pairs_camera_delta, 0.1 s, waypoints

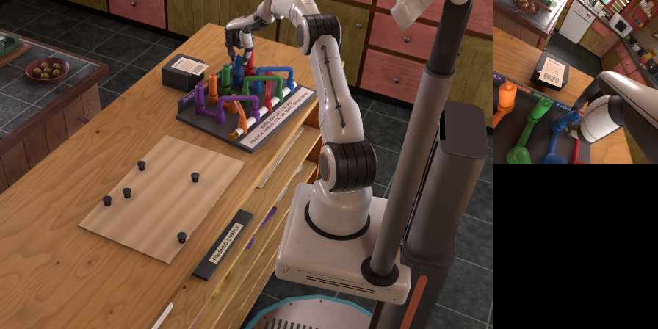R -31 -375 2133, -5 75 66, -73 -49 49, 12, tips 20 42 177, 23 86 179, 10 64 99, -14 59 88, -31 58 79. Base. Camera 1234, 5 -75 -65

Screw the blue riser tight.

position x=+0 y=+0 z=-1 rotation rx=-0.6 ry=+0.5 rz=-0.5 grip=+5 thumb thumb_x=+1 thumb_y=-4 thumb_z=+0 index index_x=+0 index_y=+4 index_z=+0 middle middle_x=+0 middle_y=+0 middle_z=+0 little little_x=+0 little_y=+0 little_z=+0 | base forward=+0 left=+0 turn_left=+0.0
